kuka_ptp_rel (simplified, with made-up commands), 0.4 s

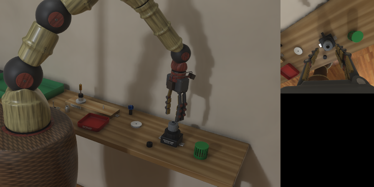R joints 20 30 17 91 0 42 166, 607 -208 146, 0 0 -100, -10 -99 0, 64. Torso joints 260. Camera -360 -995 792, 63 66 -41, 74 -67 5

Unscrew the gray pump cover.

PTP_REL {A1 0.02, A2 2.10, A3 1.11, A4 -0.74, A5 -0.23, A6 -2.47, A7 0.25}
GRIP(58.0)
